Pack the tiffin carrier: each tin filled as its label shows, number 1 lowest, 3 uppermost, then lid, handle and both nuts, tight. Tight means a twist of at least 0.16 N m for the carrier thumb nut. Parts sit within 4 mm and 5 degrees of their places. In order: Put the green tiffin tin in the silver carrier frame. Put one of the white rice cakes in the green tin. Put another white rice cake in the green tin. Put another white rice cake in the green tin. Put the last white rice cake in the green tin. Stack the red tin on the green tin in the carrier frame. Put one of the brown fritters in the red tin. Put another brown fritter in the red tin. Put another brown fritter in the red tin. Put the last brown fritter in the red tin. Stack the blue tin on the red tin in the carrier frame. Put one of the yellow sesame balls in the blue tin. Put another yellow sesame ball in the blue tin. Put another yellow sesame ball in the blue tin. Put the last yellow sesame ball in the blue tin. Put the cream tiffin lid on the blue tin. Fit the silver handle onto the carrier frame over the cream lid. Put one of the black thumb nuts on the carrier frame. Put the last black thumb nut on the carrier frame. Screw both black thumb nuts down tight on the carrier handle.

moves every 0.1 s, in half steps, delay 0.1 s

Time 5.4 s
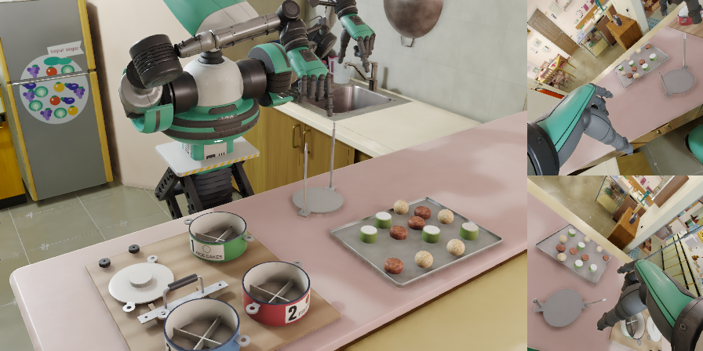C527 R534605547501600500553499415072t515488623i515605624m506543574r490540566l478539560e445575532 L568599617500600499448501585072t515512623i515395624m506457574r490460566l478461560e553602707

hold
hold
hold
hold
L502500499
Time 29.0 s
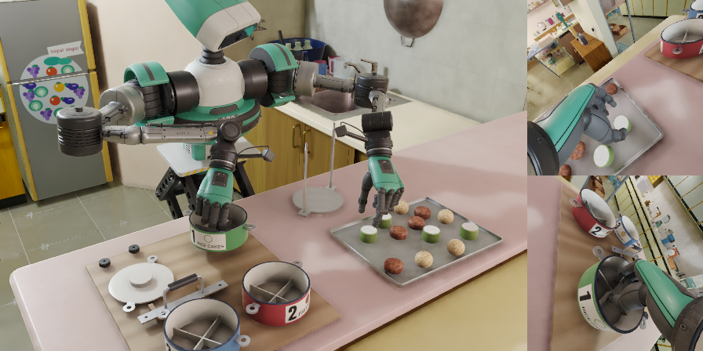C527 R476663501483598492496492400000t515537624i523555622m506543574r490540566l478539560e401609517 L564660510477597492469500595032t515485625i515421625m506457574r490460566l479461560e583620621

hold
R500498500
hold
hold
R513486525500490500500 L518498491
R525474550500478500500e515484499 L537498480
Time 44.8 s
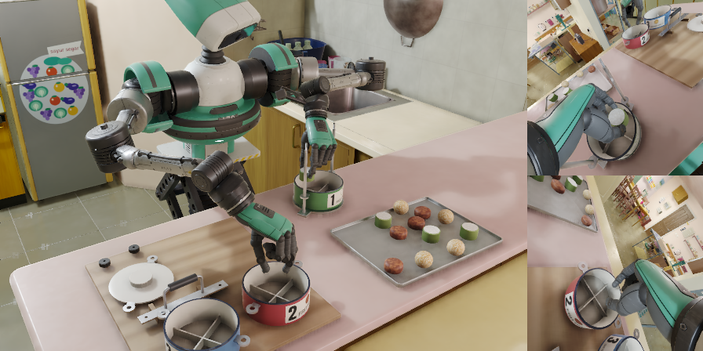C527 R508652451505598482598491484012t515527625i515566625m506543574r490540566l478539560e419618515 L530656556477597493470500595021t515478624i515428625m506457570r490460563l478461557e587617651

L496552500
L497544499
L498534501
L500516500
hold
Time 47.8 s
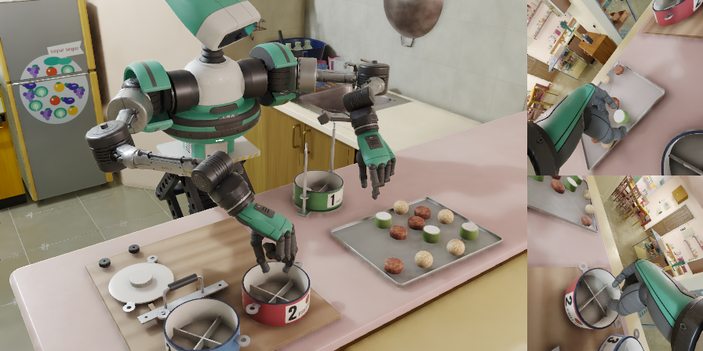C527 R508652451505598481598491484012t515527625i515566625m506543574r490540566l478539560e419618515 L573655528509600503474499596026t515482625i515425626m506457574r490460566l479461560e586614631

L603508463505502479500
L602510466504502478500
L603512467504504478500
L603514467504504478500
L602514470504502478500
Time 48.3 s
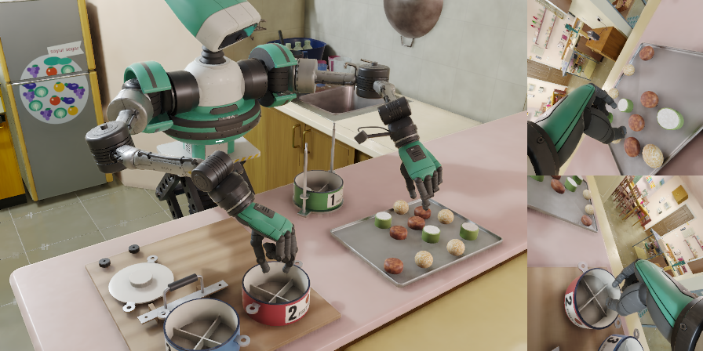C527 R508652451505598481598491484012t515527625i515566625m506543574r490540566l478539560e419618515 L599657520526596507476499597026t515482625i515425626m506457574r490460566l479461560e584614624

L594516472503502480500
L583514476502502483500
L561510483501502486500
L540506490502502490500
L520504496
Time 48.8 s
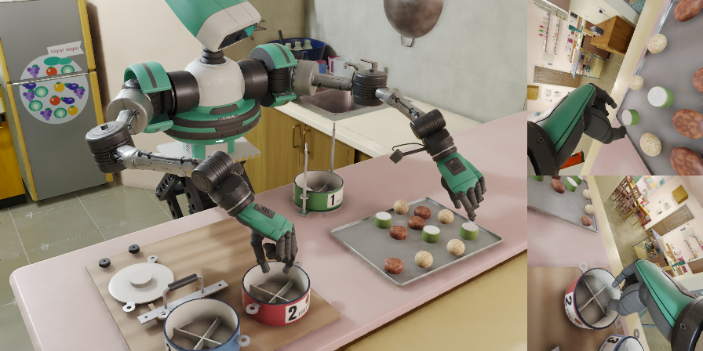C527 R508652451505598482598491484012t515527625i515566625m506543574r490540566l478539560e419618515 L623660513540591510477499597026t515482625i515425626m506457574r490460566l479461560e580616614

hold
L500500500499500498500
L500500500
hold
hold
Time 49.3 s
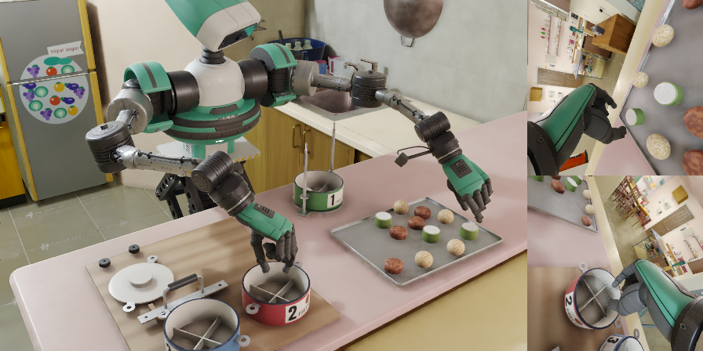C527 R508652451505598482598491484012t515527625i515566625m506543574r490540566l478539560e419618515 L625661512543590510478499598026t515482625i515425626m506457574r490460566l479461560e579616613

L499526503t500503500i500497500e501502502
L500548504
L500550504
R500500500 L499538503
L500520500
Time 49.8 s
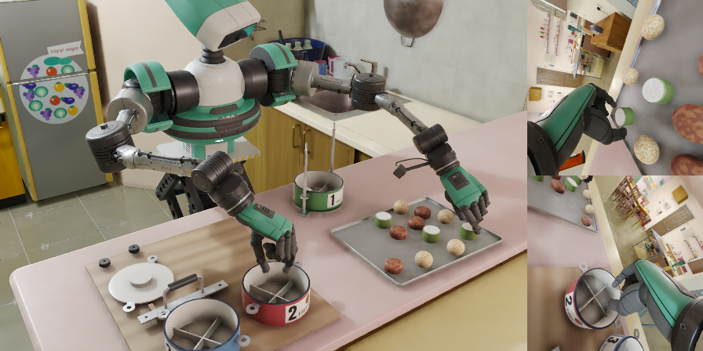C527 R508652451505598482598491484012t515527625i515566625m506543574r490540566l478539560e419618515 L625671513543590510478499597030t515484625i515422626m506457574r490460566l479461560e579619613

L500506500
hold
hold
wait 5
Lt500494500i500505500
L500498500
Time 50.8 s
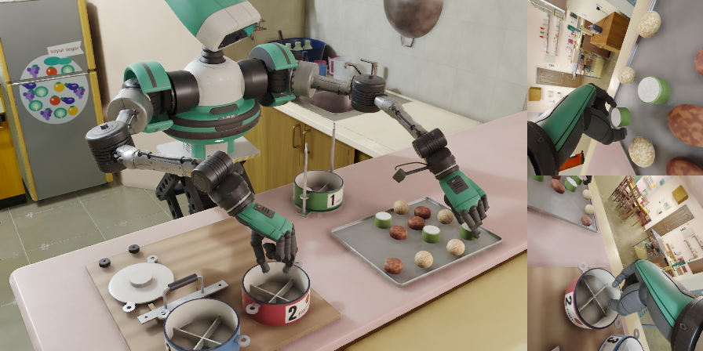C527 R508652451505598482598491484012t515527625i515566625m506543574r490540566l478539560e419618515 L625672513543590510478499598029t515484625i515423626m506457574r490460566l479461560e579620613

Lt500494500i500506500
Lt500495500i500506500
Lt500499500i500502500
Lt500497499i500503499m500500499r500500499l500500499
L495484503m500500498r500500498l500500498
L486458508t500495499i500505499r500500497
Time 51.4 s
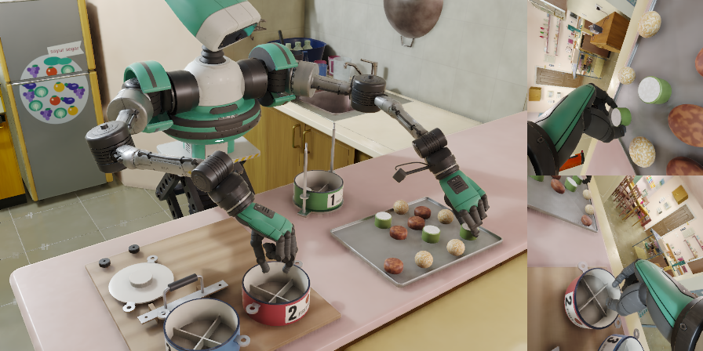C527 R508652451505598482598491484012t515527625i515566625m506543574r490540566l478539560e419618515 L625671513543590510478499598022t515479625i515427626m506457574r490460566l479461560e579620613

L465444519m500500498l500500498
L438448533
L421454543
L413460545e517478548
L411462546e513478545
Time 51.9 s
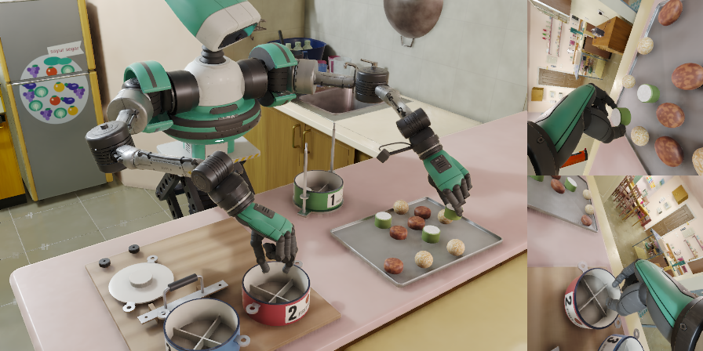C527 R508652451505598482598491484012t515527625i515566625m506543574r490540566l478539560e419618515 L611658520543590510478500598021t515478624i515428625m506457571r490460563l478461557e584614625

L409466546e510484540
L409468546e507488530
L409470546e505488527
L408476549500498500500e503488523
L407480550
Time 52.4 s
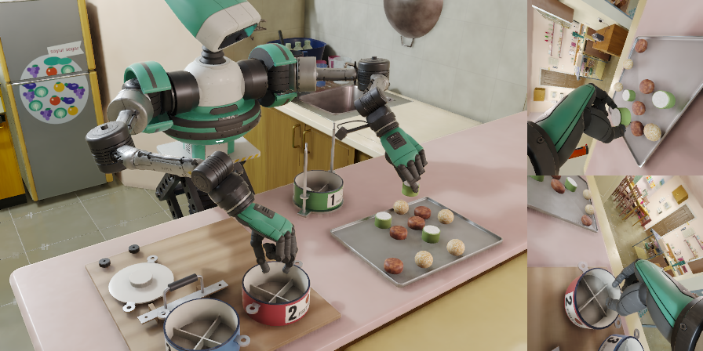C527 R508652451505598482598491484012t515527625i515566625m506543574r490540566l478539560e419618515 L587650532543590509478500598021t515478624i515428625m506457571r490460563l478461557e586610634

L408486552
L409494554
L412502556
L414512560e503496505
L421518560e500494500
